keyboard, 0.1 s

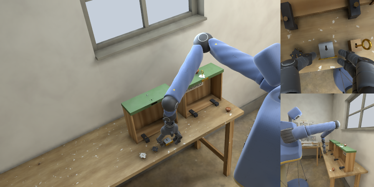R 4 1239 1199, -9 98 15, 96 4 28, 66, tips 0 -45 176, 15 43 178, -15 43 178. Base. Camera 1268, -8 57 82, 99 15 0

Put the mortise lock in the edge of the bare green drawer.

> x2 thumb 0 2 0 index 0 -2 0 middle 0 -2 0
